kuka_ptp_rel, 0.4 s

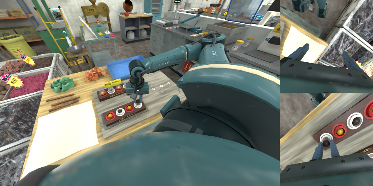R joints 98 76 -113 131 -98 78 -83, 320 -295 87, -1 0 -100, 67 75 -1, 23. L joints -25 128 35 128 120 -73 53, 336 246 245, 0 0 -100, 0 100 0, 110. Torso joints 383. Base. Head -47 47. Camera 83 -58 510, 46 -50 -73, -73 -68 0

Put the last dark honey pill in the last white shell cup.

R: PTP_REL {A1 -1.79, A2 -0.69, A3 -0.81, A4 -0.51, A5 -2.13, A6 -1.67, A7 0.67}
R: GRIP(20.9)
